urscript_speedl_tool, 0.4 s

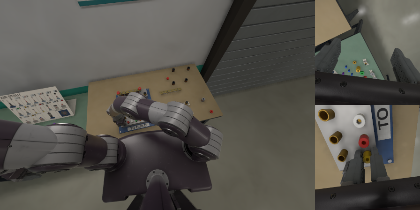R -247 810 272, 0 100 0, 24 0 -97, 16. L -489 558 6, 1 100 0, -37 1 -93, 94. Base. Camera 867, 0 89 46, 100 0 0

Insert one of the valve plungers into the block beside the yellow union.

speedl(in_tool([0.000, 0.000, -0.008, 0.00, 0.00, 0.00]), a=5) # right
rq_move(174) # right
speedl(in_tool([0.000, 0.000, 0.000, 0.00, 0.00, 0.00]), a=5) # left
rq_move(0) # left
set_base([0.000, 0.000, 0.000])
